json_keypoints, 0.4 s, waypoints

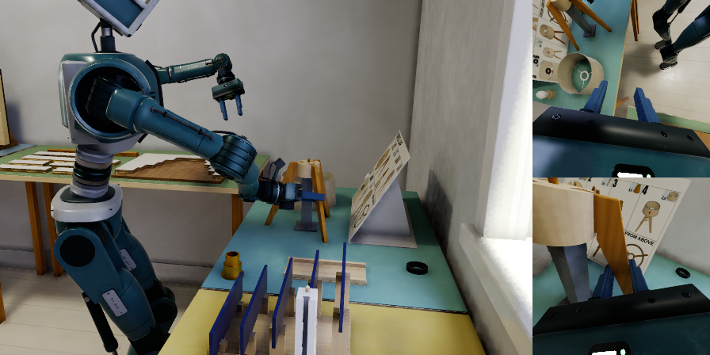R 594 -89 120, 98 6 -20, 14 -91 40, 27. L 408 370 305, 9 -53 -84, -86 39 -34, 48. Base. Camera 171 -1374 553, 20 94 -27, 98 -20 1
{"right": {"points": [476.4, -96.4, 144.7, 590.3, -67.4, 111.1, 596.9, -110.2, 129.8]}, "left": {"points": [397.5, 433.7, 406.0, 379.4, 383.3, 293.4, 437.4, 356.8, 316.3]}, "base": [0.0, 0.0, 0.000]}

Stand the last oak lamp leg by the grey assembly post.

{"right": {"points": [476.3, -95.2, 144.7, 588.6, -54.1, 105.3, 598.7, -123.3, 135.5]}, "left": {"points": [397.5, 433.6, 406.0, 379.5, 383.3, 293.3, 437.4, 356.7, 316.3]}, "base": [0.1, -0.3, -0.001]}
